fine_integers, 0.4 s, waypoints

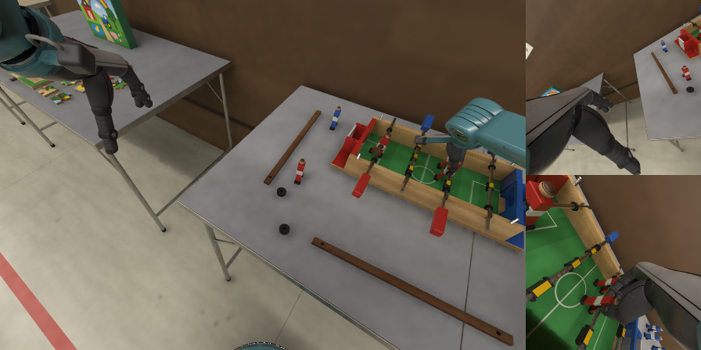R 622 -470 85, -17 -32 -93, 87 -49 1, 12, tips 14 33 124, 21 60 125, 4 60 125. L 446 245 319, -2 0 -100, -100 0 2, 96, tips 15 12 123, 21 -106 124, 4 -106 125. Base. Camera 158 7 557, 63 5 -77, 8 -100 0
62167,-47002,8472,25117,14693,-4670,1199,1420,3310,12406,2085,5987,12514,403,6031,12477,44617,24545,31917,22082,-22093,-249,9600,1522,1199,12310,2118,-10567,12424,411,-10621,12529,0,0,0

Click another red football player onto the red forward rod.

62069,-47070,7068,25136,14768,-4764,47,1717,5760,11446,1976,4376,11911,463,5148,12117,44757,24448,31869,22080,-22090,-279,9600,1522,1199,12310,2118,-10567,12424,411,-10620,12530,14,-2,1
